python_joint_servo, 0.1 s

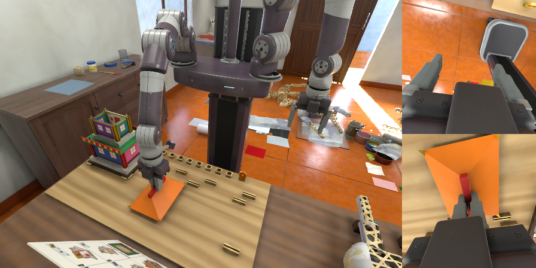R joints -16 64 28 57 -1 31 17, 516 -61 813, 1 0 -100, 0 -100 0, 11. L joints 61 0 44 127 2 8 -63, 165 375 983, 1 1 -100, 0 -100 -1, 94. Torso joints 797. Base. Camera 893 280 1384, -75 -33 -58, -41 91 1
right.servo_j([-0.275, 1.117, 0.489, 0.989, -0.011, 0.540, 0.290])
right.gripper.move(0.011)
left.servo_j([1.065, -0.003, 0.773, 2.219, 0.027, 0.141, -1.093])
left.gripper.move(0.094)
torso.move(0.797)
base.move(0.000, 0.000, 0.000)

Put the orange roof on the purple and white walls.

right.servo_j([-0.275, 1.013, 0.500, 1.056, -0.011, 0.564, 0.288])
right.gripper.move(0.000)
left.servo_j([1.067, -0.004, 0.774, 2.220, 0.029, 0.141, -1.096])
